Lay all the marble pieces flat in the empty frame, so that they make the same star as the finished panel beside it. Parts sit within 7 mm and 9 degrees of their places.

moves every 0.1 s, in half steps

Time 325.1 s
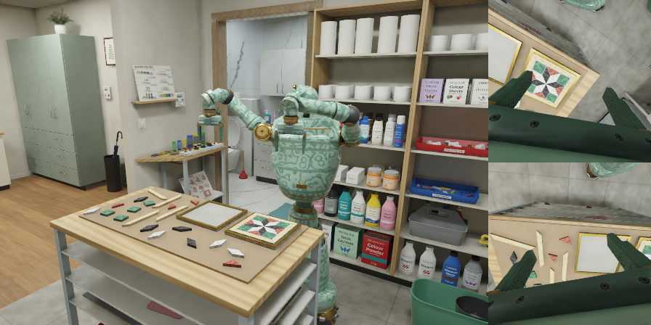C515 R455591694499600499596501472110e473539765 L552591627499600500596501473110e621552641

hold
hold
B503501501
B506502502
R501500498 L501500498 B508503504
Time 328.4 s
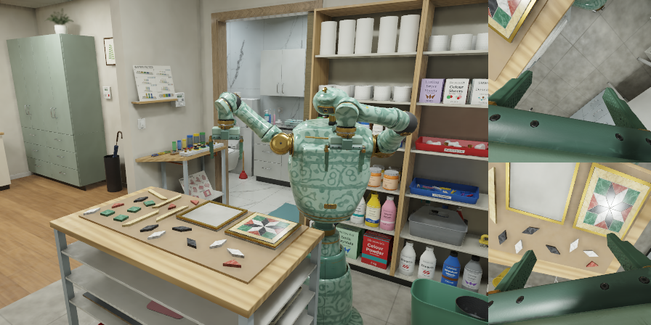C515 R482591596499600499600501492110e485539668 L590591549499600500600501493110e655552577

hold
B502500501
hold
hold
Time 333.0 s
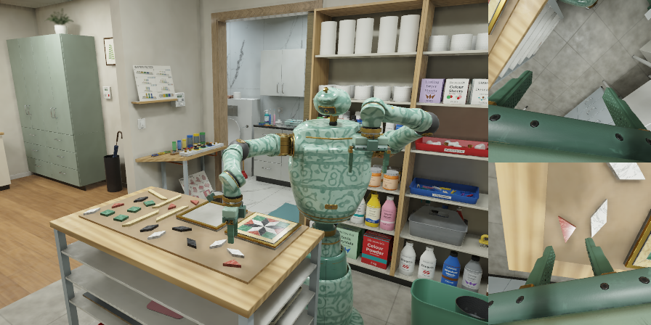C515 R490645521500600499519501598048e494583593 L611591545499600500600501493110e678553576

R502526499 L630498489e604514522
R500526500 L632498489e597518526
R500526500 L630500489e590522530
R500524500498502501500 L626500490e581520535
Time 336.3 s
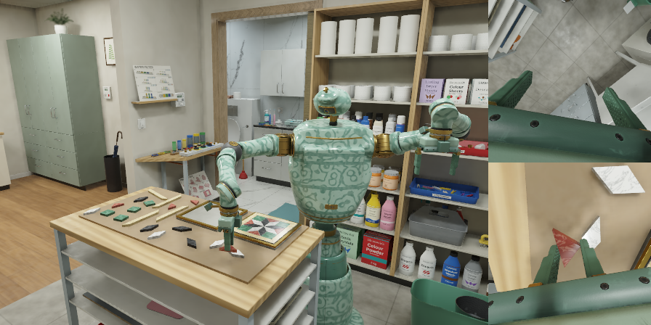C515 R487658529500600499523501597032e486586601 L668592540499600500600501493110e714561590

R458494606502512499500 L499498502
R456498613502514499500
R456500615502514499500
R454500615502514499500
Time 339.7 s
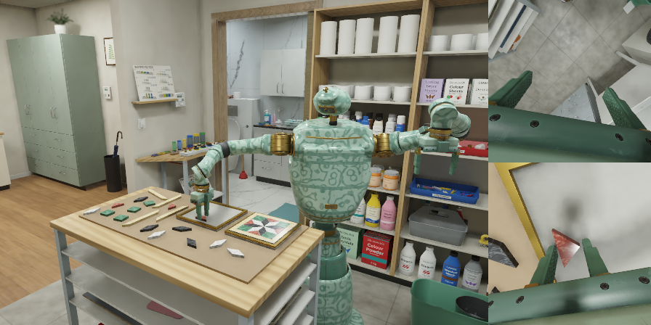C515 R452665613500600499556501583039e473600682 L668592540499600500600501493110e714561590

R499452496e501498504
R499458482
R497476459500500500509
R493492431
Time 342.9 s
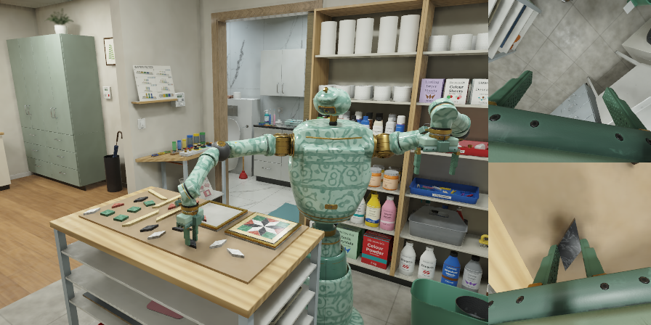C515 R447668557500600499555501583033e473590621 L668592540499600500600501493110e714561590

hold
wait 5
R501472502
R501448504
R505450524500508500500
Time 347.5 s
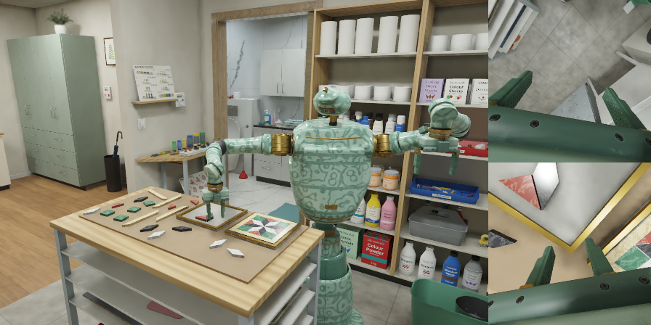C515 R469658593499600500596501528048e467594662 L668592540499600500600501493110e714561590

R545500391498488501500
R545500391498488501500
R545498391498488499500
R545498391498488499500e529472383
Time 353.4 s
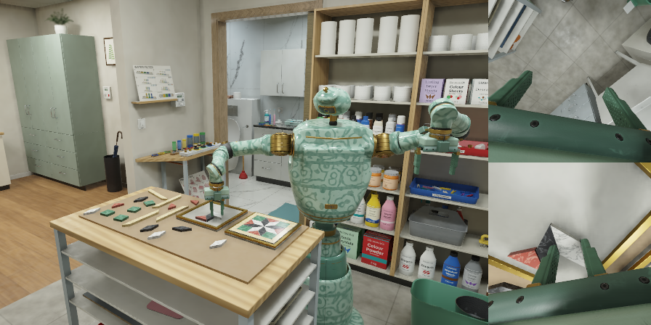C515 R468665617499600499598501519043e477604690 L668592540499600500600501493110e714561590

hold
hold
R501498502
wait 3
R500500500
hold
hold
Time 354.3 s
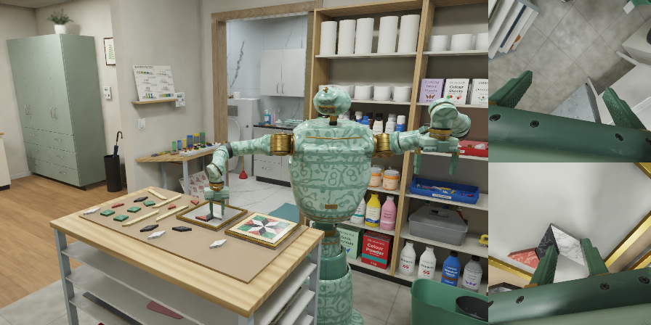C515 R468665617499600499598501519040e477604690 L668592540499600500600501493110e714561590

R500474500e500498500
R501452498e497490497
R502462479502506499500e485484475
R505484453502514499508
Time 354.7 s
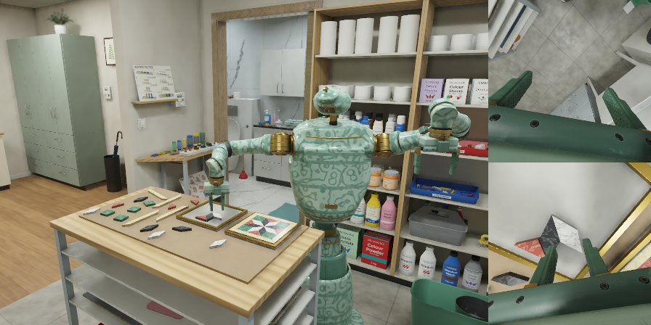C515 R468658614499600499599501516040e476602688 L668591540499600500600501493110e714561590

R507496423500522500500
R509498402500530500500e461470403
R510498385500534500500e466466383
R512500376498536501500
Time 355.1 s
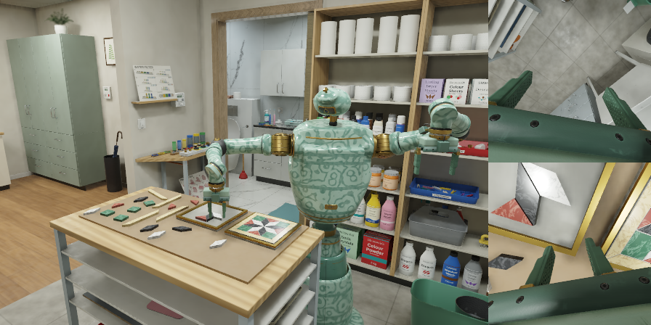C515 R470658591500600500600500493048e468595666 L668592540499600500600501493110e714561590

R513498373498536501500
R514500377498536501500
R513502386498534501500
R508506400498528501500
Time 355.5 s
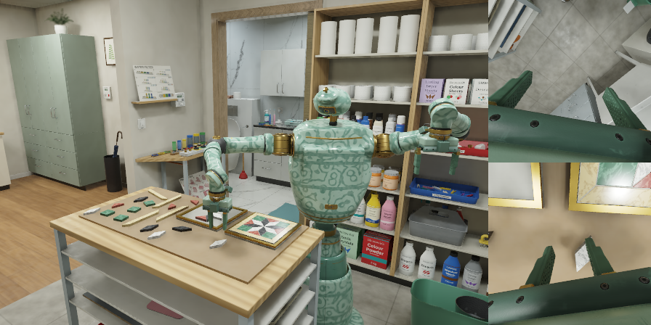C515 R474658565500600500595500468048e468587638 L668592540499600500600501493110e714561590

R507512423498522501500e521486421
R506514448498516501500e518490447
R501508475
R498502494498502501500
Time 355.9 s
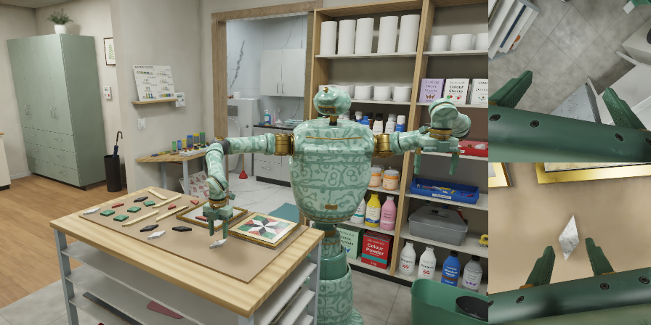C515 R475660555500600500591500459048e472585625 L668592540499600500600501493110e714561590

hold
R500498500
R500502500
R498522501
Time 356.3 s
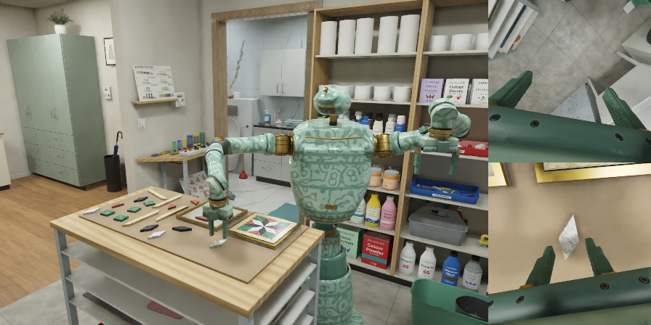C515 R475661555500600499591500459048e471585625 L668592540499600500600501493110e714561590

R498540501
R499536502
R501522502
hold
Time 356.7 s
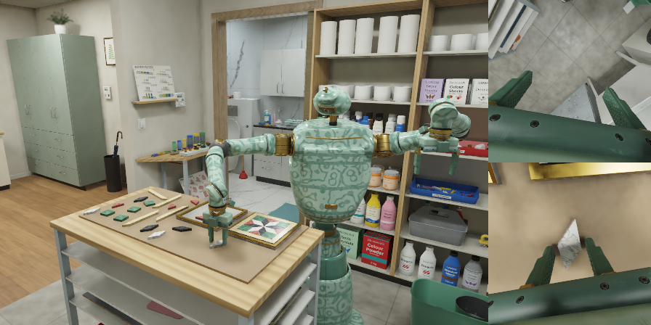C515 R474668555500600499591500459048e472588623 L668592540499600500600501493110e714561590

hold
hold
R500500500500500500477
hold
hold
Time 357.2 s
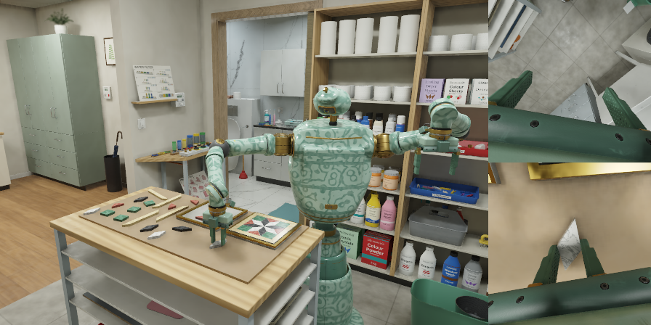C515 R474668555500600499591500459033e472588623 L668592540499600500600501493110e714561590

hold
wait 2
R500474500
R499450504
R493450521
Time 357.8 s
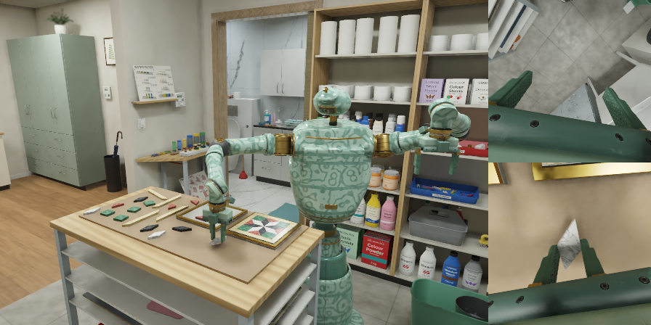C515 R474663555500600499591500459033e471586625 L668592540499600500600501493110e714561590

R487464541500504500500
R478478567499506498500
R469488588500506500500
R465494602500506500500
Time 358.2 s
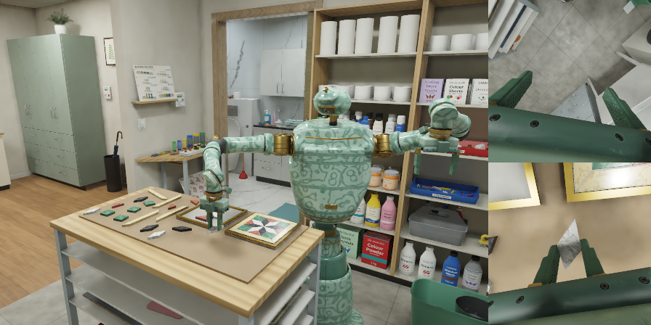C515 R470658566500600499590499456033e467587641 L668592540499600500600501493110e714561590

R465498608502508499500
R463500611502508499500
R463500611502508499500e513538609
R463500611502508499500e521540608
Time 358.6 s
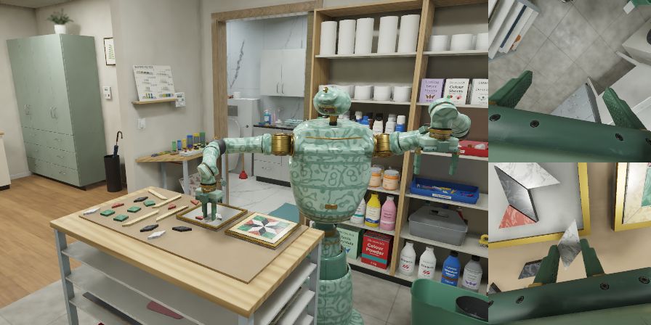C515 R461657593500600499587500450033e467594665 L668592540499600500600501493110e714561590

R463502609502508499500e529540600
R466504599502508499500
R471508587502506499500
R476512569502504501500
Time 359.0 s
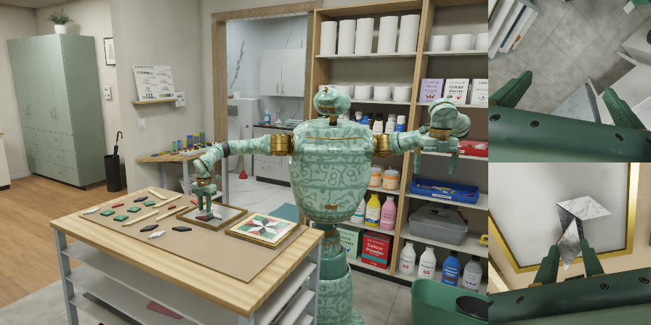C515 R454658614500600499584499446033e474601685 L668592540499600500600501493110e714561590

R484514546e521518536
R492508523500502500500e511512518
hold
hold
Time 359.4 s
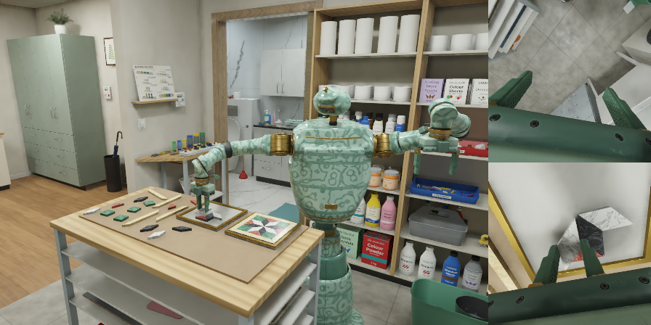C515 R451660621500600499583500444033e477603689 L668592540499600500600501493110e714561590

hold
hold
R501506502
R501514502
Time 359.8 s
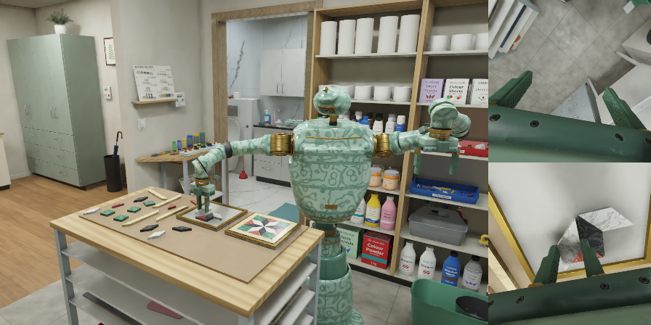C515 R452661621500600499583500444033e477603689 L668592540499600500600501493110e714561590

R500516500
R500514500
R501512498
R503508497
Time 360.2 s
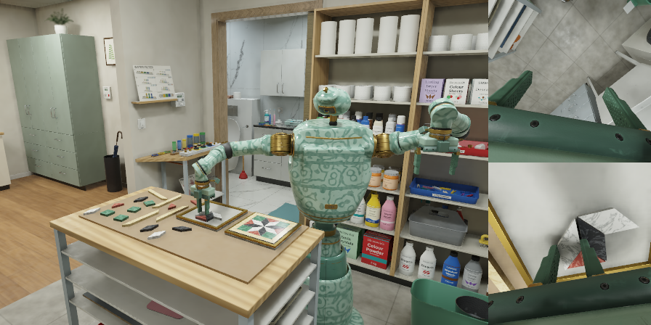C515 R452665620500600499583500444033e476604689 L668592540499600500600501493110e714561590

R501504498
R500500500500500500510
R500498500500500500507
hold
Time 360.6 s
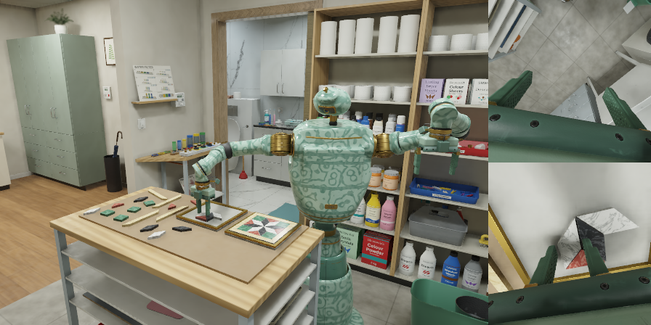C515 R452665620500600499583500444040e476604688 L668592540499600500600501493110e714561590

hold
R501500502
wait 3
R500488500
R500472500e501498504
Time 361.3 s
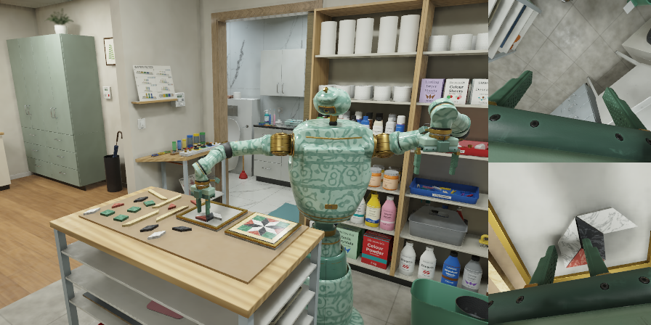C515 R452663620500600499583500444040e476603689 L668592540499600500600501493110e714561590

R500460500e501496504
R500452500e498490501
R500460500
R500472500
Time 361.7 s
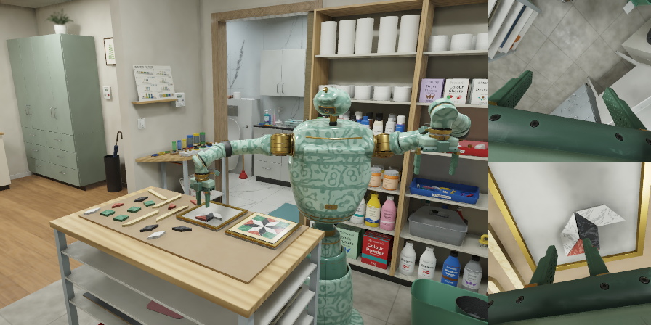C515 R452654620500600499583500444040e476602689 L668592540499600500600501493110e714561590

R500484500
hold
hold
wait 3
B499498500
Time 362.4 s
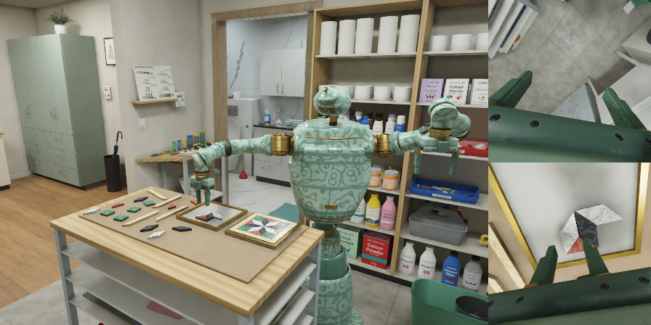C515 R452653620500600499583500444040e476601689 L668592540499600500600501493110e714561590

B497496501
B495493502
R501500502 B493490503
B491487503
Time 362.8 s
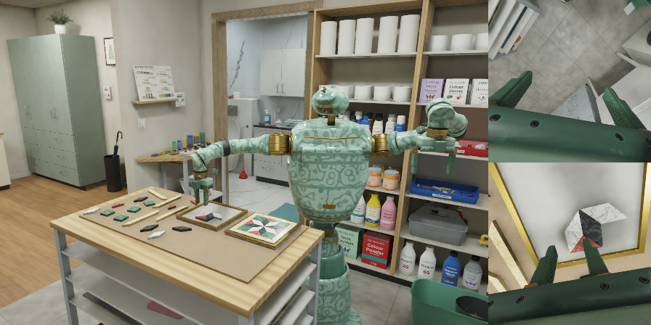C515 R450653621500600499583500445040e473601690 L666592542499600500600501494110e712561593

B489484504
B487482505
B486479505
B484477506
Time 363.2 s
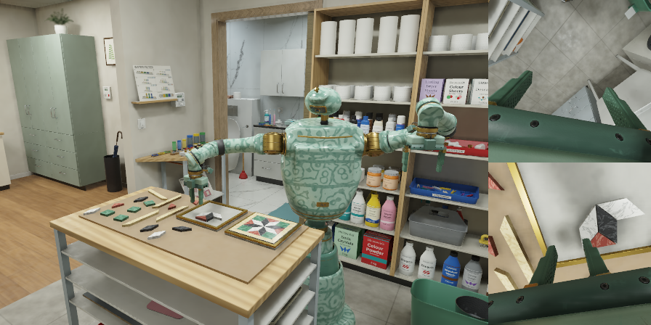C515 R443653625500600499584500446040e465601695 L660592549499600500600501495110e705561600

B482475507
B481472507
B480470507
B478468508
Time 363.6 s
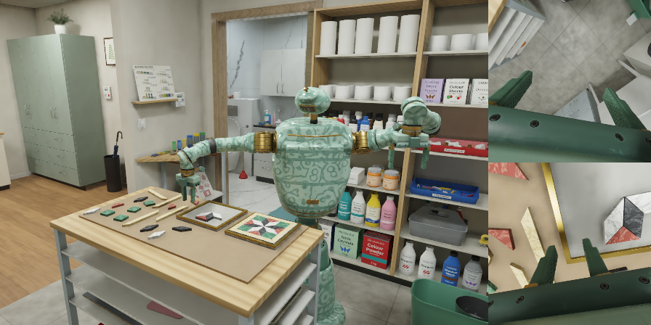C515 R432653631500600499585500448040e453601701 L651592560499600500600501497110e695561612

B477466509
B476465509
B475464509
B475463509
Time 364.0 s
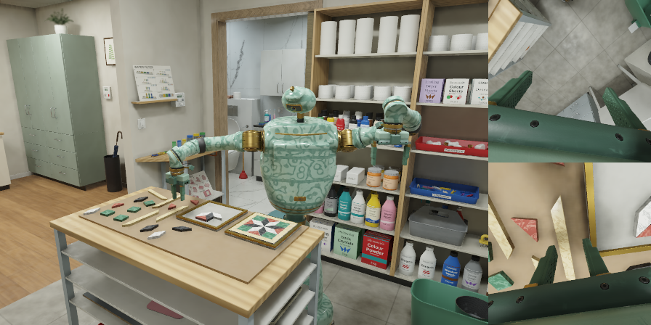C515 R420653637500600499586500450040e437601708 L640592571499600500600501500110e682561626

B474462510
B473461510
B473461510
B473461510
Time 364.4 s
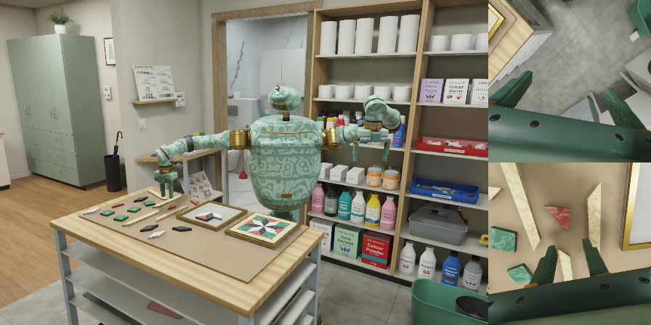C515 R402653645500600499588500453040e420601716 L625592587499600500600501503110e666561641

B473461510
B473461510
B474461510
B474462509
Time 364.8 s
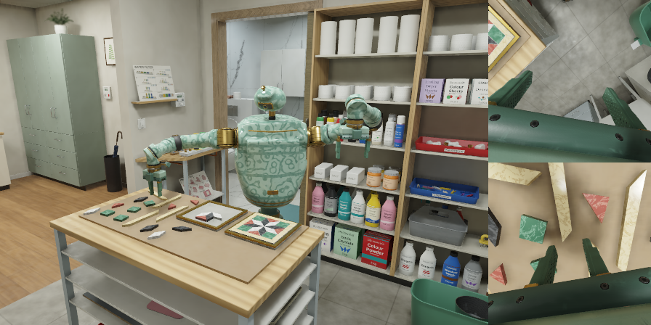C515 R389653651500600499589500455040e402601723 L613592599499600500600501506110e651561656

B475463509
B475464509
B476465509
B477466509
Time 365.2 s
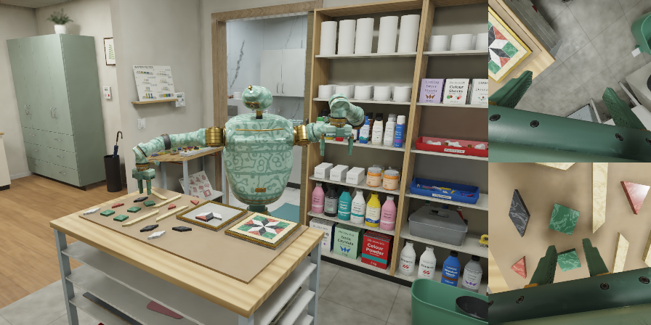C515 R373653657500600499591500458040e385601729 L599592611499600500600501509110e635561669

B479468508
B480471507
B481473507
B482475507
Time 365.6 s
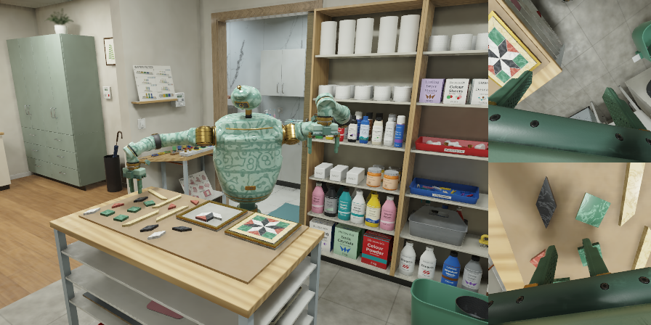C515 R359653662500600499592500460040e371601734 L586592622499600500599501511110e623561680

B484477506
B486479505
B488482504
B490485504
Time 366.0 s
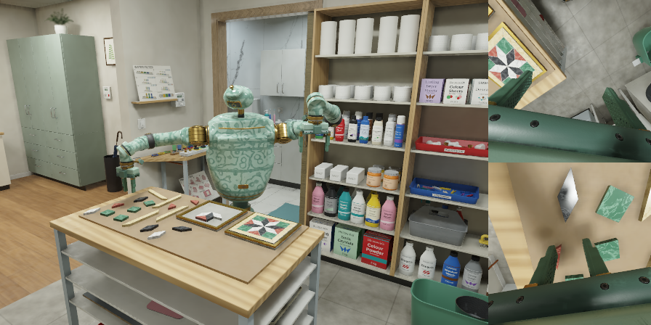C515 R350653665500600499592500462040e361601737 L578592629499600500599501513110e614561687

B491488503
B493490502
B495493502
B497496501
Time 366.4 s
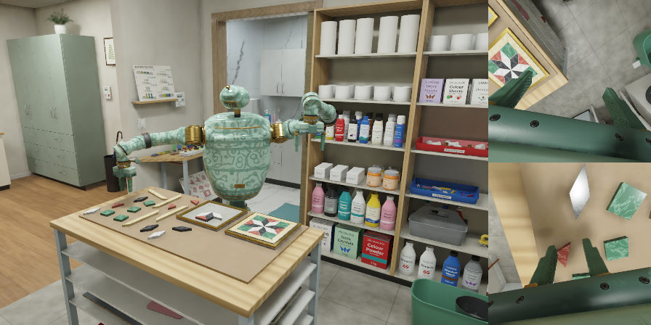C515 R346653667500600499593500462040e356601739 L574591632499600500599501514110e609561691

hold
hold
hold
hold
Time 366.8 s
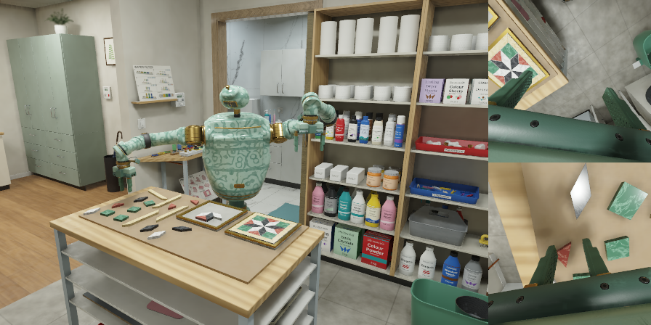C515 R346653667500600499593500462040e355601739 L574592632499600500599501514110e609561691

hold
R491502478500502500500
R482506451500504500523
R471510423500506500500
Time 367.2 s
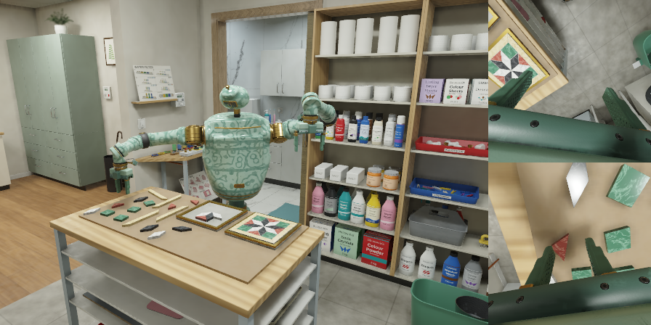C515 R343654659500600499592500460062e354599733 L574592632499600500599501514110e609561691

R463512402501508502500e486480402
R460512397499508502500e492474392
R461512403498508501500e502472393
R472520425498506501500
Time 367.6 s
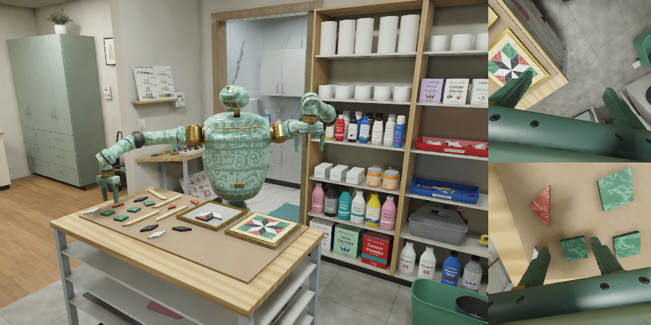C515 R335657638501600500589499455063e352594710 L574592632499600500599501514110e609561691

R479524448499504502500
R488518474
hold
hold
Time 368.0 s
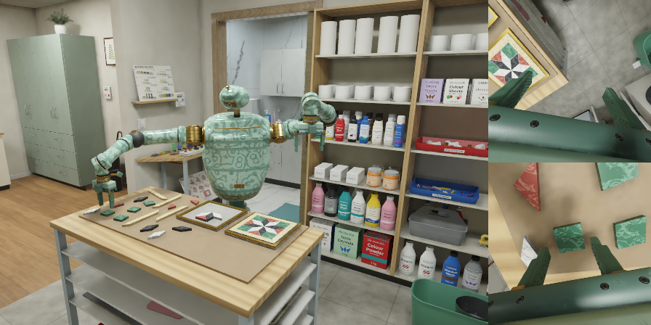C515 R333660633500600500589500454063e353591701 L574592632499600500599501514110e609561691

hold
R501522502498502501500
R500542500
R500538500500502500500
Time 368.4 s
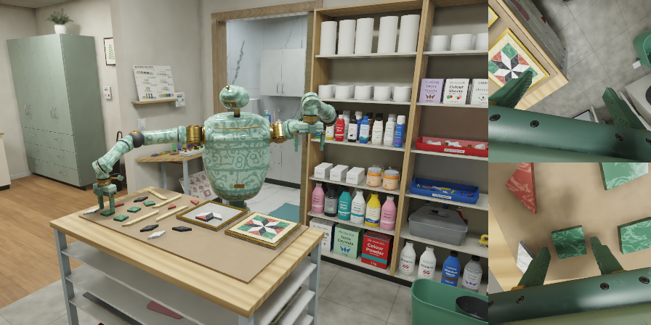C515 R333666633500600499588500453063e354591700 L574592632499600500599501514110e609561691

R500522500
R501508502
R501502502
hold
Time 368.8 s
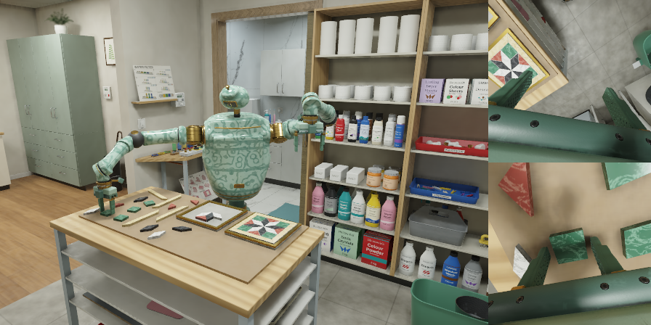C515 R334668633500600499588500453063e354591699 L574592632499600500599501514110e609561691

R498498501500500500477
hold
hold
R501500502
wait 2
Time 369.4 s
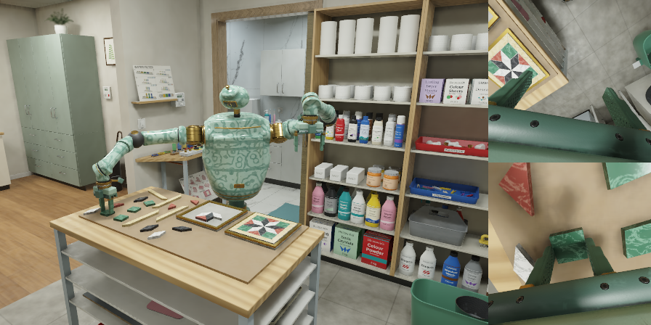C515 R333668633500600499588500453048e354591699 L574592632499600500599501514110e609561691

R501474502500500500490
R504450501500498500500
R524450497500490500500
R549464496500482500500
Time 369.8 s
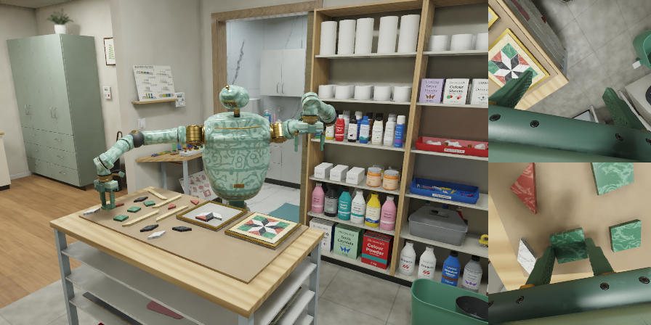C515 R335661633500600499590500456048e353591702 L574592632499600500599501514110e609561691

R579478492500470500500
R605488488500458500500
R622494490501452498500
R628498490501450498500
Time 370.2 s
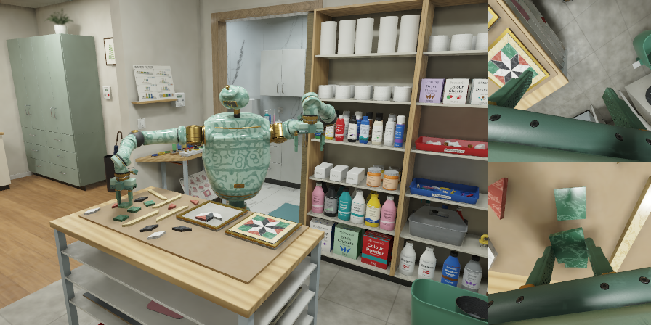C515 R360657630499600499599501488048e353591703 L574592632499600500599501514110e609561691

R632500489499448498500
R634500488499448498500
R633500486501448498500
R634500488502448499500
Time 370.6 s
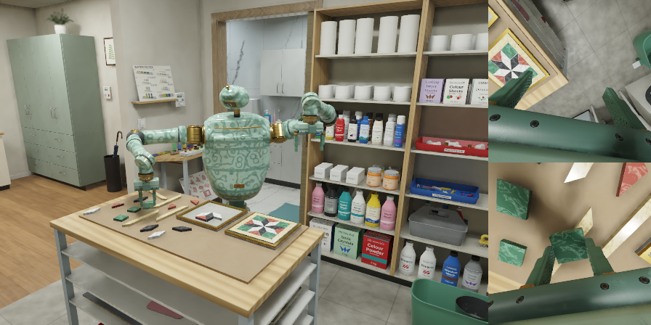C515 R385657628499600499598501522048e356588693 L574592632499600500599501514110e609561691

R634500488500448500500e532480422
R632500489499448498500e541478417
R632498489501448498500
R632500487501448498500
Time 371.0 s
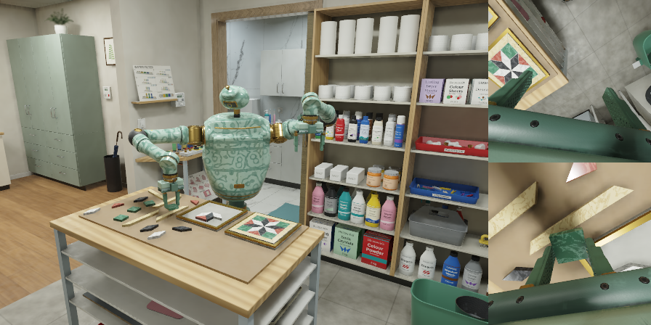C515 R414657625499600499581501558048e365584675 L574592632499600500599501514110e609561691

R622504490499452498500
R606508492499460498500
R581510493499470498500
R555512495500478500500
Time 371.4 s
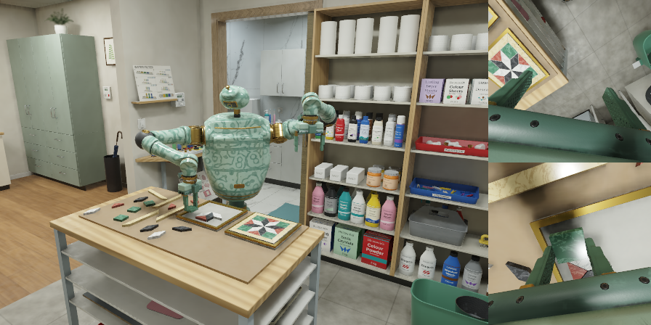C515 R439659623500600499558501581048e378584660 L574592632499600500599501514110e609561691

R529510498500488500500
hold
hold
hold
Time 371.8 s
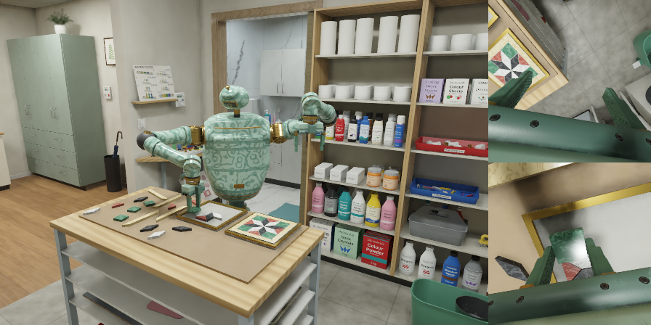C515 R441660623500600499556501583048e381584657 L574592632499600500599501514110e609561691

R498504501
R498512501
R498516501
R500516500
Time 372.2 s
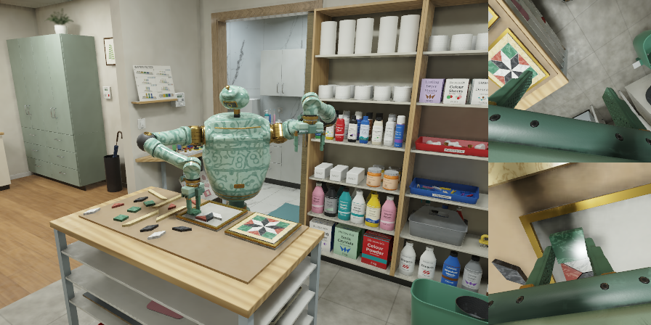C515 R441663623500600499556501583048e381586657 L574592632499600500599501514110e609561691

R502514499
R504514499
hold
R500502500499500498510
